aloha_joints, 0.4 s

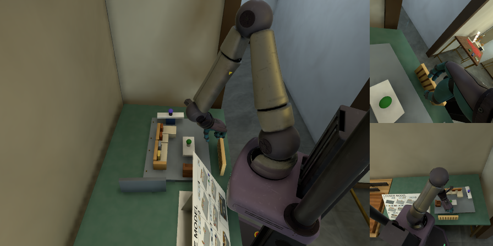R joints 34 37 27 130 116 -58 -10, 302 -151 139, 1 -1 -100, -54 -84 0, 35, tips 15 22 124, 24 72 125, 6 72 125, -10 40 66, -22 39 59. Torso joints 794. Base. Camera 112 560 889, 31 -67 -68, -89 -45 4
[0.592, 0.646, 0.475, 2.272, 2.022, -1.014, -0.173, 0.37, 0.015, 0.022, 0.124, 0.024, 0.072, 0.125, 0.006, 0.072, 0.125, -0.010, 0.040, 0.066, -0.022, 0.039, 0.059, 0.794, 0.000, 0.000, 0.000]

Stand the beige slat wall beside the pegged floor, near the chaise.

[0.672, 0.649, 0.448, 2.259, 2.198, -1.022, -0.100, 0.37, 0.015, 0.022, 0.124, 0.024, 0.072, 0.125, 0.006, 0.072, 0.125, -0.010, 0.040, 0.065, -0.021, 0.039, 0.059, 0.794, 0.000, 0.000, 0.000]
